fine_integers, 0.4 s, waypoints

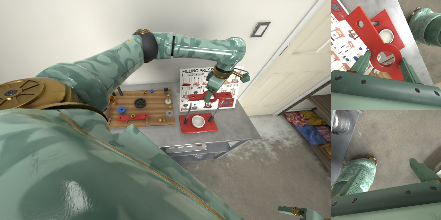R 351 -449 843, 0 0 -100, 0 -100 0, 110. L 513 113 1085, 0 -1 -100, -100 0 0, 69. Base. Head 40 55. Camera 88 46 1481, 44 37 -82, 64 -77 0
35118,-44867,84346,-31411,3,17,11000,51345,11284,108463,22188,-22192,70,6912,0,0,0,6952,9540

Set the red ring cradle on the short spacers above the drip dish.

35080,-44860,84303,-31410,2,8,11000,51345,11284,107463,22186,-22196,70,5844,24,-27,-6,6947,9540
